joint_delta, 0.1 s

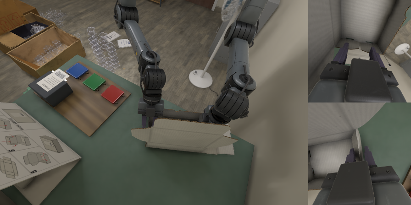R joints 8 8 -30 89 10 -62 21, 552 -116 899, 55 2 -84, 2 -100 -1, 30. L joints 22 -6 -11 72 -17 -96 -60, 540 107 919, -1 1 -100, -100 -2 1, 66. Torso joints 581. Base. Camera 770 -116 1457, -52 2 -85, -10 99 8

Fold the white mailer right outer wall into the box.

R500500498479502519501499 L501498505478500507496501 T499 B500500500
